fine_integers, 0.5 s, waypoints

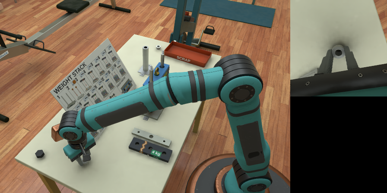R 300 685 23, 0 0 -100, -42 91 0, 28. Base. Camera -282 629 914, 67 -24 -71, -34 -94 0
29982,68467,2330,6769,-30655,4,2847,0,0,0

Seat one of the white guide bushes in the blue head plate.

30220,64273,11623,8014,-30414,104,10,-17,13,0
